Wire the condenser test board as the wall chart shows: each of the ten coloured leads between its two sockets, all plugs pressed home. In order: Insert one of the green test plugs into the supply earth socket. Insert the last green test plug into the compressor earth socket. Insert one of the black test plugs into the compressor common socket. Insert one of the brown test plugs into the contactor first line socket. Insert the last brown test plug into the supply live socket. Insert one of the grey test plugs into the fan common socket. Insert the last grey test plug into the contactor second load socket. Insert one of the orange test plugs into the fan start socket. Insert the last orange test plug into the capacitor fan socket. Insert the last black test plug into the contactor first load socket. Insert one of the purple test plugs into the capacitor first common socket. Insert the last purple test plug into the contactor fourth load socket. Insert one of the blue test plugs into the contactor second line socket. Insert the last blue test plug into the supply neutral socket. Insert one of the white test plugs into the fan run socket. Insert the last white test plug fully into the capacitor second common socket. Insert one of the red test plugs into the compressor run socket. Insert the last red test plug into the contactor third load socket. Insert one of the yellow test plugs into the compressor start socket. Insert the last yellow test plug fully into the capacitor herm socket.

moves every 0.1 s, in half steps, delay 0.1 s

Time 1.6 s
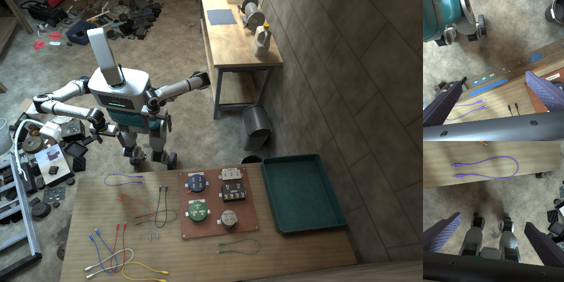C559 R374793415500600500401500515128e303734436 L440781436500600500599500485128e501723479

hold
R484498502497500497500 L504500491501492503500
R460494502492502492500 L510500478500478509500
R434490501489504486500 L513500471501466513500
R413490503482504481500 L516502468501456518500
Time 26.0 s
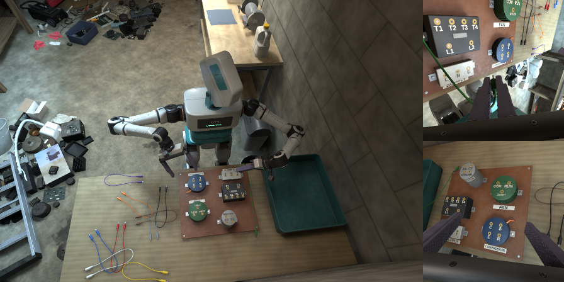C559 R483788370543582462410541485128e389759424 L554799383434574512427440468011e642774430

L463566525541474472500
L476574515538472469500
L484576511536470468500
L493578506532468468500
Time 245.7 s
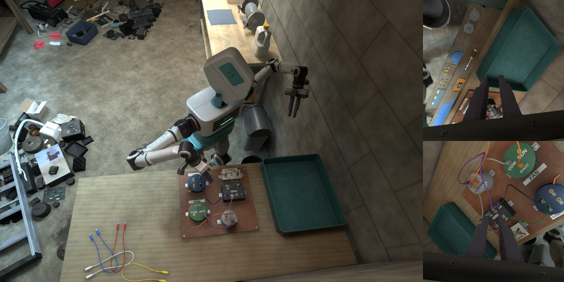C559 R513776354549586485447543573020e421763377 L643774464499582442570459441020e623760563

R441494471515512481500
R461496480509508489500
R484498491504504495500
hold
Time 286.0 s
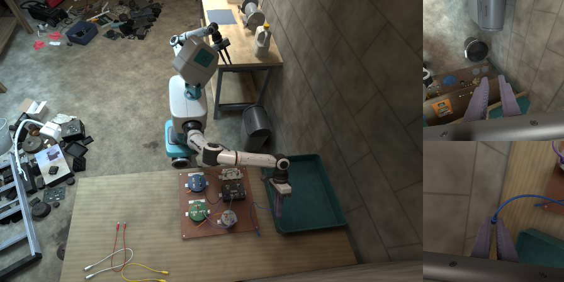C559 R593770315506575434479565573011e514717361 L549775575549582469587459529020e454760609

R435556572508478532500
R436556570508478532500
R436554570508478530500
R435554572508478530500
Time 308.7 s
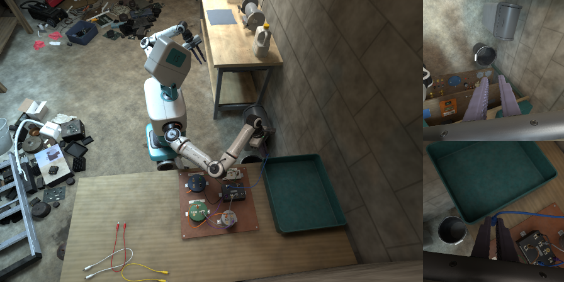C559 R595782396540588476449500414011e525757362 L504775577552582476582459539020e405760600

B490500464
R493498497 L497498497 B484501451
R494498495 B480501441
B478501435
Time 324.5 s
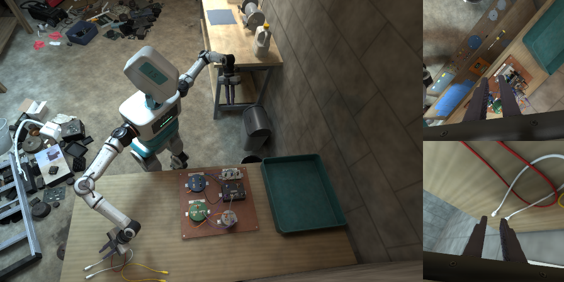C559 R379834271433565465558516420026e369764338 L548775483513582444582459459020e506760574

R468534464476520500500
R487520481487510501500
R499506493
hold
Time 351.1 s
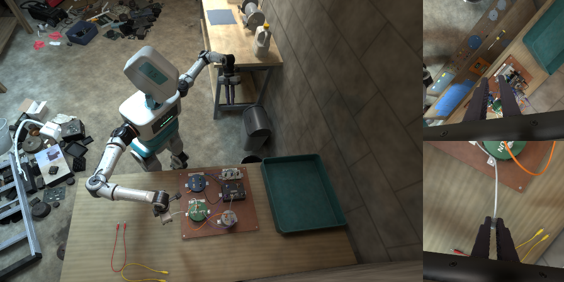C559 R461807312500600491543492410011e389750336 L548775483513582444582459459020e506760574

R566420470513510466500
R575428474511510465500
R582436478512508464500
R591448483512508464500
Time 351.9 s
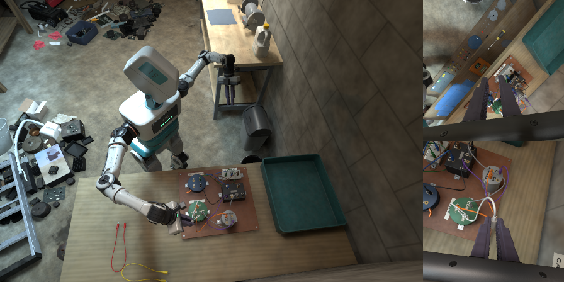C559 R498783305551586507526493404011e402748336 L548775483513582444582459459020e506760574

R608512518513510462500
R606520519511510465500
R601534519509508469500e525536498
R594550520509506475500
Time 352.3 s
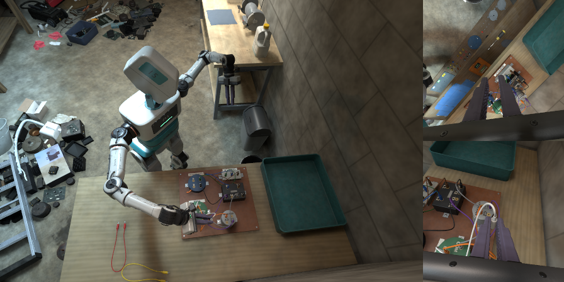C559 R525788309574567510517497401011e409757336 L548775483513582444582459459020e506760574

R585566520507504479500
R572576519506504483500
R555580514504504486500
R537578510503504488500
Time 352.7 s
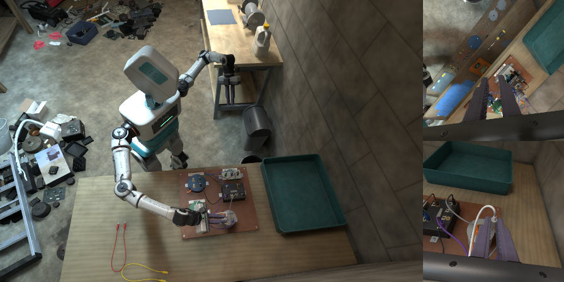C559 R539801313581557511514499401011e416765336 L548775483513582444582459459020e506760574

R516568507
R503552503502500496500
R499534502
R500520500500500500500
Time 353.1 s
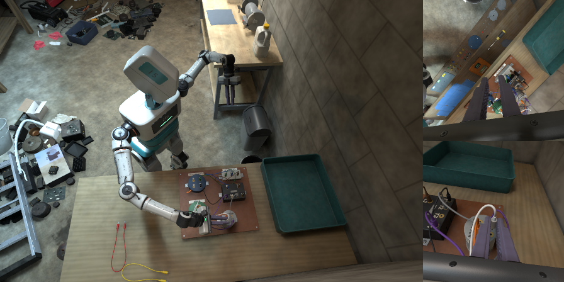C559 R543815314584553511513500401011e418776338 L548775483513582444582459459020e506760574

hold
hold
hold
hold
R500504500
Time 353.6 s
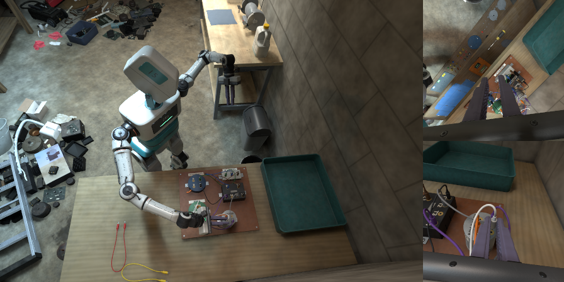C559 R543816314584553511513500401011e418776338 L548775483513582444582459459020e506760574

R500506500
R500508500
R499508502
R499508502
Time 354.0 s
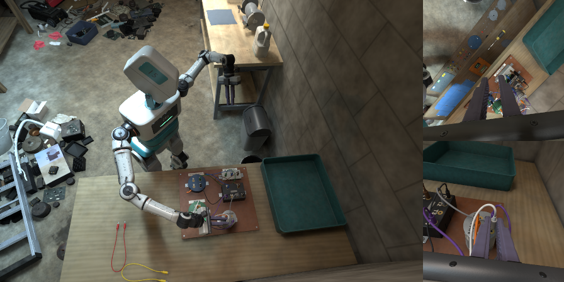C559 R543817314584553511513500401011e418777338 L548775483513582444582459459020e506760574

R500508500
R501508498
R500510500
R500512500
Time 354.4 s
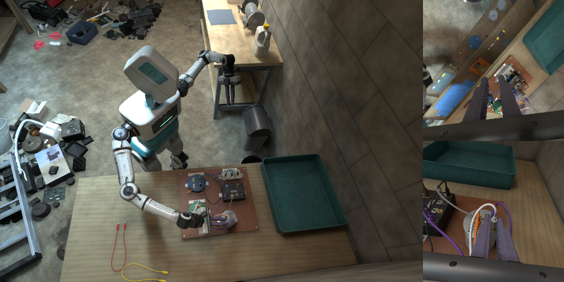C559 R543819314584553511513500401011e418778338 L548775483513582444582459459020e506760574

R500512500
R498516499499500502500
R497518501
R496520500
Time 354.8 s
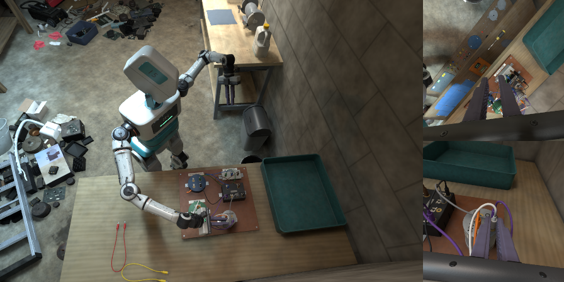C559 R543820314585552511513500401011e418779338 L548775483513582444582459459020e506760574

R496524500
R494524499
R494530499
R494534499
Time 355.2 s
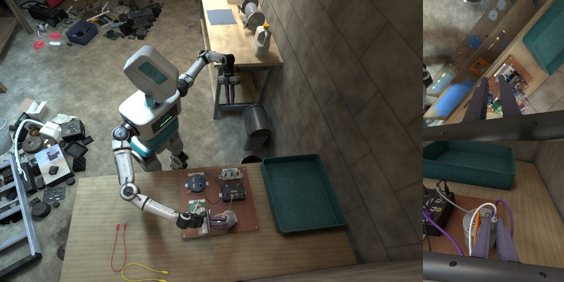C559 R543821314585551510512499401011e418780338 L548775483513582444582459459020e506760575

R492538499
R492544499
R492548499
R490554498
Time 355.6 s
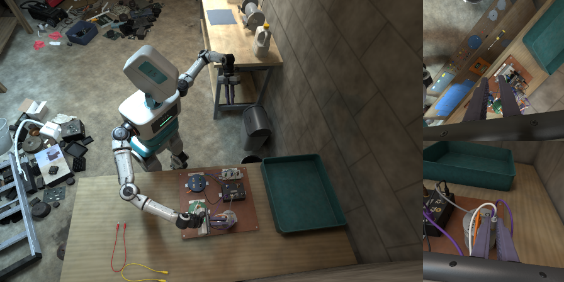C559 R543821314586549510512499401011e417781338 L548775483513582444581459459020e506760575

R490558498
R489562500
R502506495500500500500
hold
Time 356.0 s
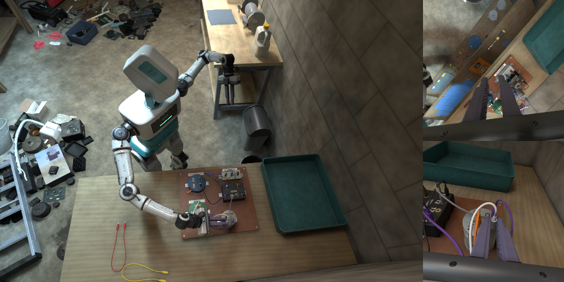C559 R543821314587548510512499401011e417782338 L548775484513582444581459459020e506760575

hold
R502506496
hold
hold
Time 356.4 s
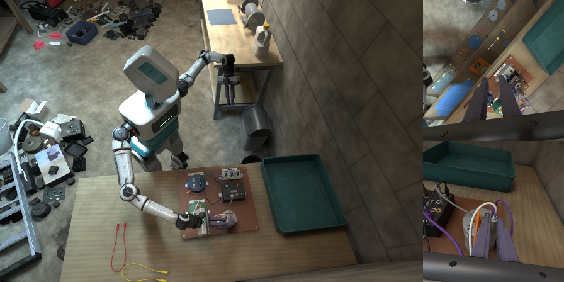C559 R543821314587548511513499401011e417782338 L548775483513582444581459459020e506760574

hold
R502506496499500506500
R500506496500500511500
R499510497500502511500
R497514497
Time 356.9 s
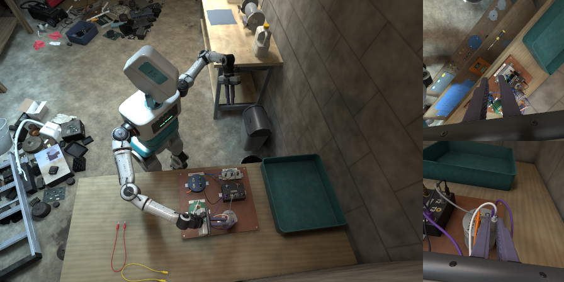C559 R543821314585552511513500401011e419779338 L548775483513582444582459459020e506760574

R495518496
R495522496
R494528495498500504500
R493532497
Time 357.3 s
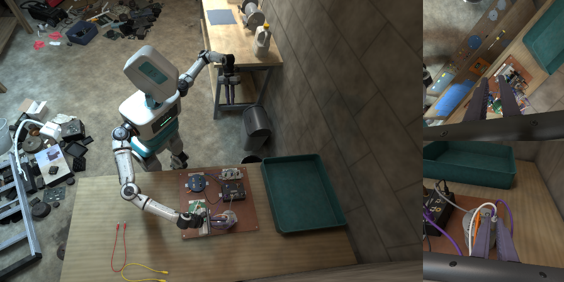C559 R543821314585552511512500401011e418780338 L548775483513582444582459459020e506760575

R493536497
R491542496
R491546496
R489550495
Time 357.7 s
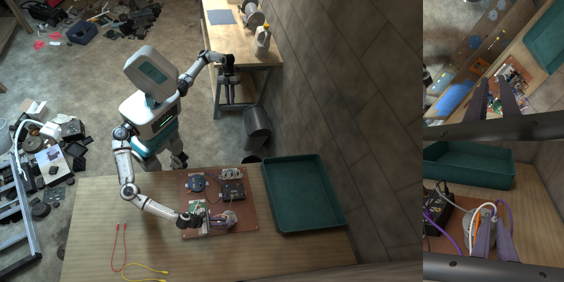C559 R543821314586550510512499401011e417781338 L548775483513582444581459459020e506760575

R489556495
R489560495
R487564494
R487570494
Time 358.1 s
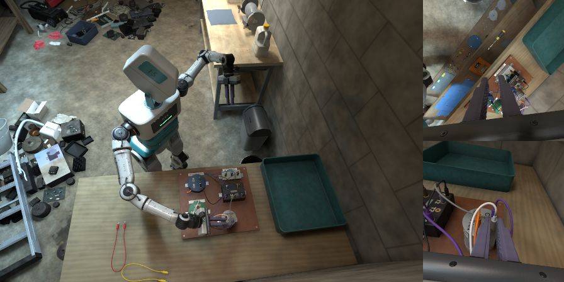C559 R543821314587548510512499401011e417782338 L547775484513582444581459459020e506760575

R485574493
R485576493
R487562494
hold
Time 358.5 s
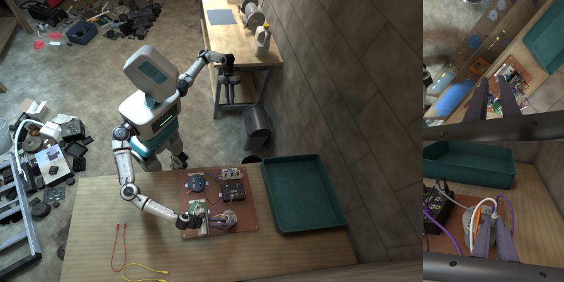C559 R543824314587549511512500401011e417783339 L548775484513582444581459459020e506760575

hold
R487538494
R487516494
R487510494
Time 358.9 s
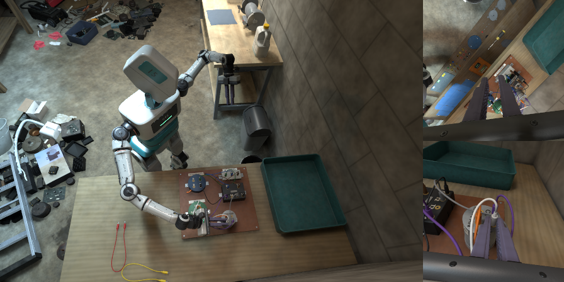C559 R543824314587549511512500401011e417783338 L548775484513582444582459459020e506760575

hold
hold
hold
R498500499500500500500
hold
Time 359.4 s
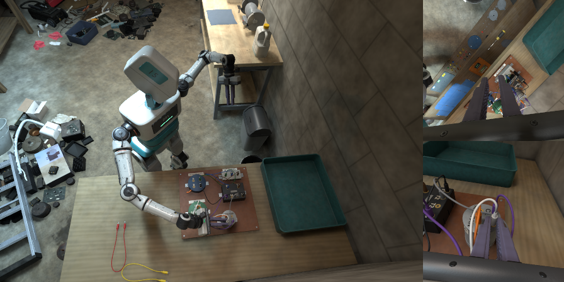C559 R542824314585552511513500401011e417781338 L548775483513582444582459459020e506760574

hold
hold
R500500500
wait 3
R500500500500500500510
R500500500500500500506
hold
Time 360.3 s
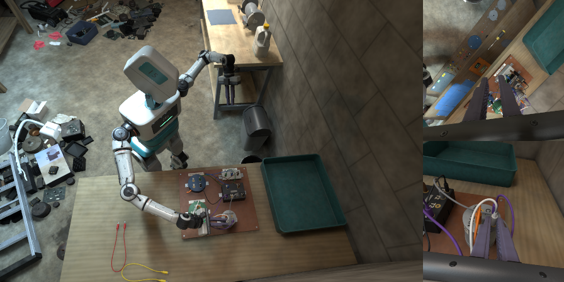C559 R542824314585552511513500401011e418780338 L548775483513582444582459459020e506760574

hold
hold
R496500498
R493500497501500503500
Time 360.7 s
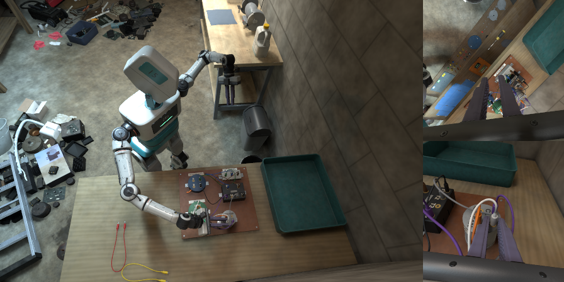C559 R542824314585552511513500401017e418780338 L548775483513582444582459459020e506760574

R491500496
R495500498499500502500
hold
hold
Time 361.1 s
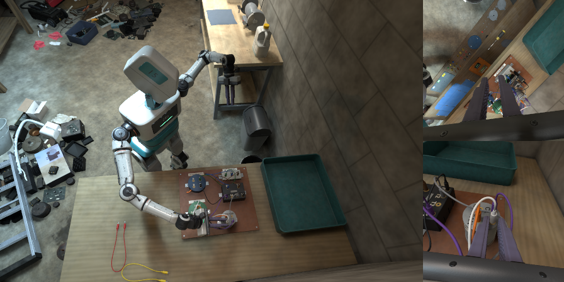C559 R541824313584554511513500401017e417780338 L548775483513582444582459459020e506760574

hold
hold
R500500500500500500483
hold
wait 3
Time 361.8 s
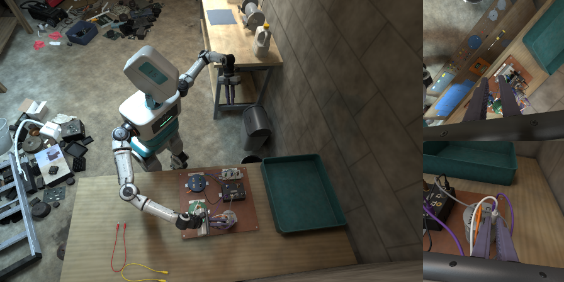C559 R540824313584554511513500401000e417780338 L548775483513582444582459459020e506760574

hold
R504502502
R504506502
R504510502
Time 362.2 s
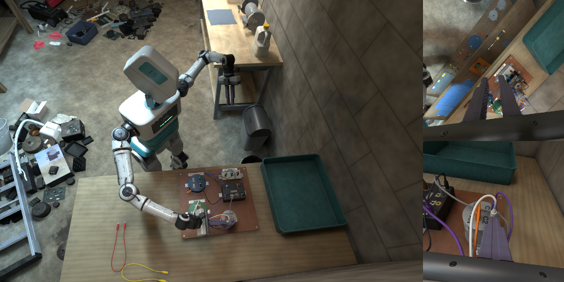C559 R541824313584554510513500401000e417780338 L548775483513582444582459459020e506760574

R501512503
R501516503
R499522502
R499526502
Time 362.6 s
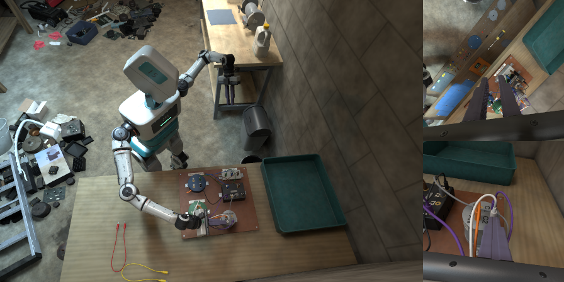C559 R541824313584553510512500401000e416780338 L548775483513582444581459459020e506760574

R499530502
R497536501
R497540503
R495546502
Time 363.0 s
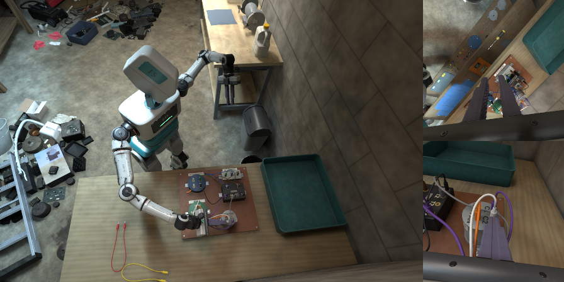C559 R541824313586551510512500401000e416781338 L548775483513582444581459459020e506760575

R495550502
R493556501
R503506497500500500500
hold
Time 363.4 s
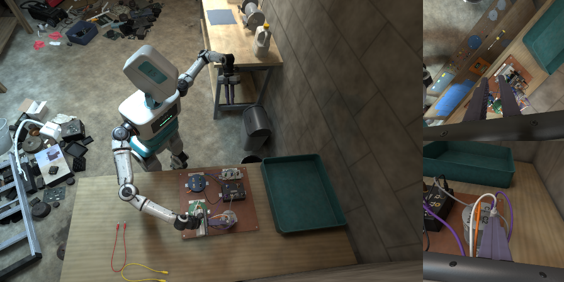C559 R540824313587549510512499401000e416783338 L548775484513582444581459459020e506760575

hold
R501506503
hold
hold
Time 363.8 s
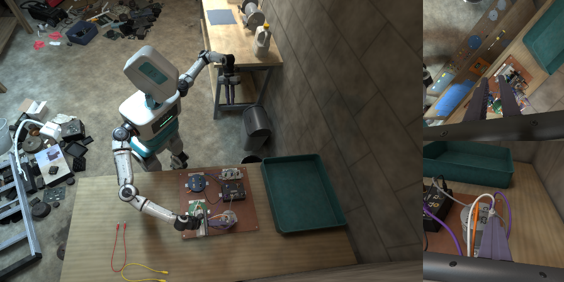C559 R541824312587549510512499401000e415782338 L548775483513582444582459459020e506760574

R497502503500498509520
R493498501499498517500
R491494500497500516500
R491488500497500516500
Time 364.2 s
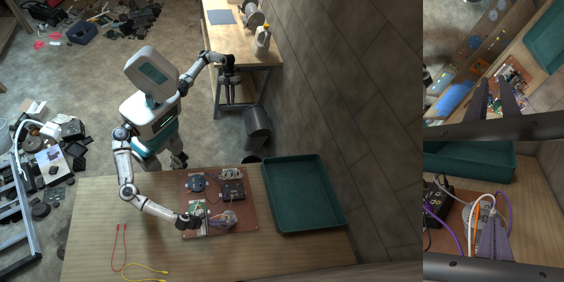C559 R540823312582556510513500401012e417779338 L548775483513582444582459459020e506760574

R495488502499500517500
R499486502499500517500
R499488502499500517500
R500486504498500514500
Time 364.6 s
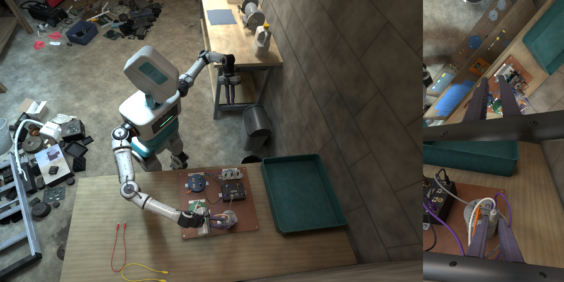C559 R539821313575566510513500401020e420773338 L548775483513582444582459459020e506760574

R500486504497500516500
R500488504497500516500
R505498502
R506510501501500503500
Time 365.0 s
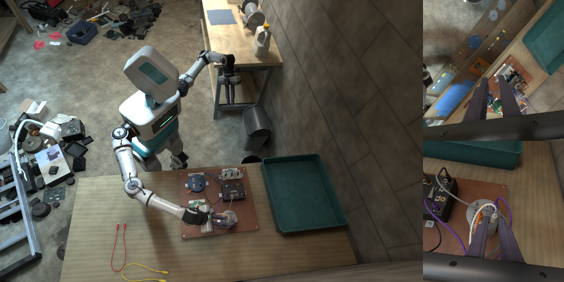C559 R539818314567574508512500401020e425767340 L548775483513582444582459459020e506760574

R508516501
R510516502
R512516503
R511514500
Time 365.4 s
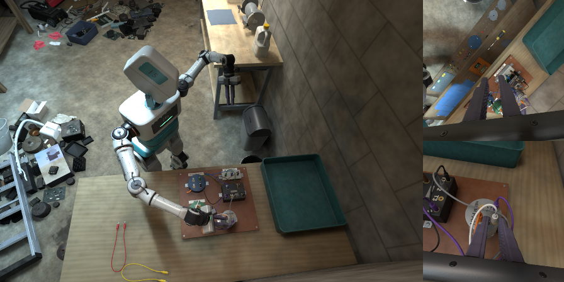C559 R541822314567574509513501401020e429769342 L548775483513582444582459459020e506760574

R506510501
hold
hold
R500500500
R500500500500500500480
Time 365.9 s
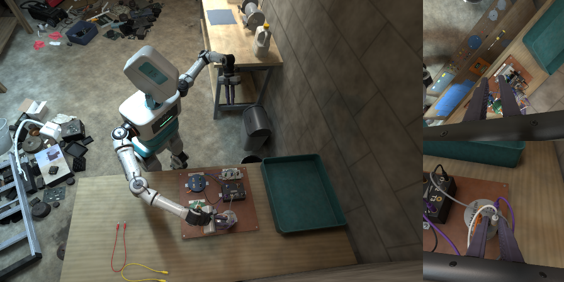C559 R542823314567574509512501401020e430769342 L548775483513582444582459459020e506760574

R501500498
R502500496
hold
hold
hold
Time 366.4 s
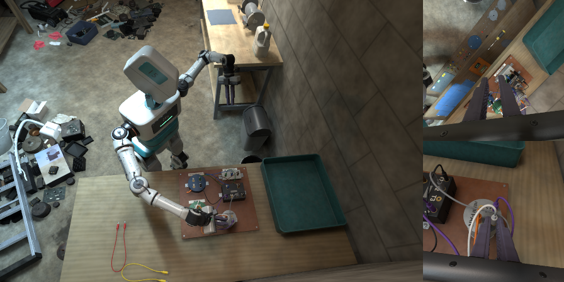C559 R542823314567574509513501401011e431769342 L548775483513582444582459459020e506760574

hold
R501506498
R501510498
R498514499
R498520499499500502500
R498524499
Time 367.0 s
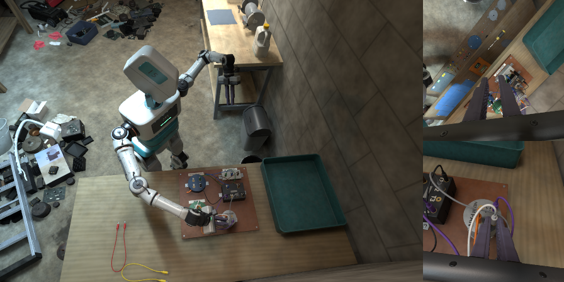C559 R542823314568573509512500401011e430770342 L548775483513582444581459459020e506760575

R496526498
R496528498
R495534498
R494538499
